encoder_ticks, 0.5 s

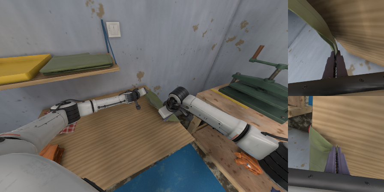R joints 73 0 -79 68 -121 78 10, 560 90 904, 29 17 -94, -82 55 -15, 3. L joints 55 43 -69 72 8 -27 -70, 755 313 917, 91 -3 -41, -25 75 -62, 4. Torso joints 400. Base. Head 26 37. Camera 148 38 1382, 72 35 -61, 44 -90 0
2881,2046,1145,2825,669,2931,2161,3,2669,2533,1263,2867,2135,1744,1248,4,400,0,0,2048,2342,2472

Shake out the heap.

2866,2008,1151,2850,699,2974,2229,3,2602,2639,1302,3003,2143,1708,1314,5,400,0,0,2048,2342,2472
